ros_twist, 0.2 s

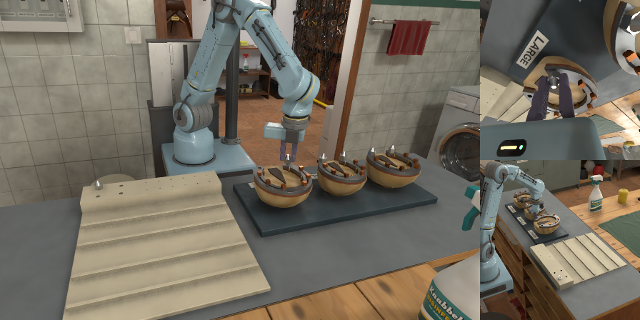R 469 192 123, -1 1 -100, 56 83 0, 17. Base. Camera 1159 -196 486, -85 30 -44, 31 95 3

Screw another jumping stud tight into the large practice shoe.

twist: {linear: {x: 0.009, y: -0.009, z: -0.001}, angular: {x: -0.05, y: 0.05, z: -1.97}}
gripper: {position: 0.000}
cmd_vel: {linear: {x: 0.000, y: 0.000}, angular: {z: 0.00}}
